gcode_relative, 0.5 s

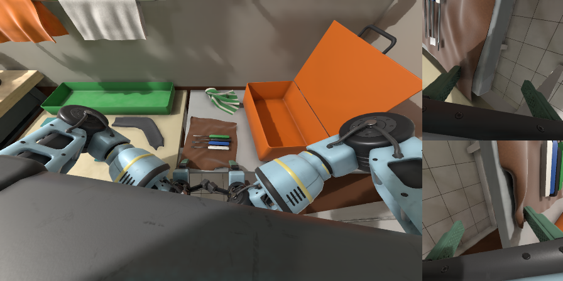R 376 -40 759, 65 11 -75, 73 14 66, 99. L 352 140 757, 65 12 -75, -74 -13 -66, 100. Base. Head 9 57. Camera 178 11 1308, 53 9 -84, 16 -99 0

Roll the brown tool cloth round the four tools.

T1 G91 G1 X-13.1 Y-3.5 Z-0.2 A0.0 B0.0 C0.0 S98.5
T2 G91 G1 X-18.6 Y-5.1 Z0.0 A0.0 B0.0 C0.0 S99.8
